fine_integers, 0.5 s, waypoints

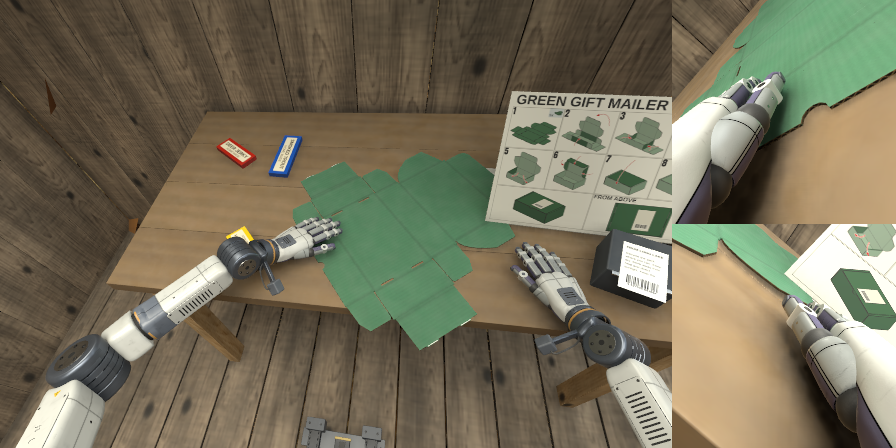R 660 -450 754, 38 15 -91, 88 23 41, 29, tips 56 104 74, 27 144 97, 5 153 102, -18 145 97, -40 123 85. L 703 66 758, 23 -19 -95, -70 65 -30, 30, tips 55 -104 74, 27 -144 96, 4 -155 101, -17 -145 98, -40 -123 85. Base. Camera 250 -144 1533, 58 17 -80, 15 -98 -10
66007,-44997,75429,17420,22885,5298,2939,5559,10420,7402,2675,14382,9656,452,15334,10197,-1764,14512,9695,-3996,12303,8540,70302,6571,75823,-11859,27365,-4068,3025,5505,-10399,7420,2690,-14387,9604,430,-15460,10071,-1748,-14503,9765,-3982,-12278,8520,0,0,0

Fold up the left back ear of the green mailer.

66154,-45003,75267,17434,22901,5279,2936,5556,10444,7410,2670,14381,9658,404,15275,10238,-1749,14571,9652,-4049,12276,8550,70122,6906,74456,-12081,27721,-3330,1503,5514,-10394,7422,2590,-14008,10065,525,-14122,11415,-1752,-14034,10220,-3986,-12237,8467,4,0,0
